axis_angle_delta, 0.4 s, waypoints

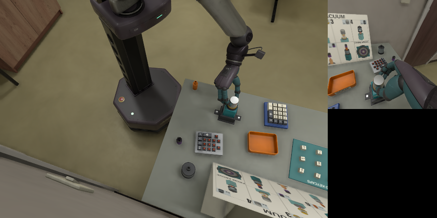R 608 106 139, 52 2 -86, 0 -100 -2, 29, tips 15 25 124, 24 70 125, 6 66 124, -10 43 56, -22 42 51. Base. Camera 803 -312 891, -39 21 -89, 60 80 -7

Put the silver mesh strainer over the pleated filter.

position: 0.0 0.0 0.1; gripper: 3.6; thumb: 0.0 -0.5 0.0; index: 0.0 0.4 0.0; middle: 0.0 0.5 0.0; ring: 0.0 0.0 0.0; little: 0.1 -0.1 0.1
base: 0.0 0.0 0.0
